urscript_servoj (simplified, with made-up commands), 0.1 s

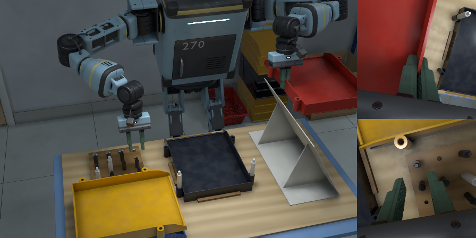R joints 103 66 -97 107 -105 69 -136, 496 -364 154, 26 1 -97, 0 -100 -1, 32. L joints 127 40 -96 106 94 -86 66, 497 177 337, 26 0 -97, 0 -100 0, 3. Torso joints 480. Base. Camera 1759 -515 1240, -77 19 -60, 23 97 0
right: servoj([1.7911, 1.1560, -1.6910, 1.8750, -1.8324, 1.2100, -2.3672])
right: rq_move(182)
left: servoj([2.2209, 0.7038, -1.6812, 1.8552, 1.6372, -1.5048, 1.1460])
left: rq_move(249)
set_torso([0.480])
set_base([0.000, 0.000, 0.0000])

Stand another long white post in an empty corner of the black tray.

right: servoj([1.7619, 1.2626, -1.6874, 1.8607, -1.8266, 1.1867, -2.4255])
left: servoj([2.2248, 0.6971, -1.6843, 1.8534, 1.6354, -1.5148, 1.1474])
left: rq_move(254)
